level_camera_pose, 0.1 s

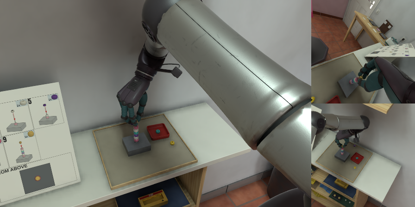R -53 503 623, 0 100 0, -65 0 -76, 5, tips 15 34 125, 24 55 126, 6 54 125, -10 42 56, -22 42 51. Camera 630, 1 57 82, 100 -2 0
R487626406500600500435500424005t500500500i500500500m500500500r500500500l500500500

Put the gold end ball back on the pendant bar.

R487627406500600500435500424000t501511497i498494498m500495497
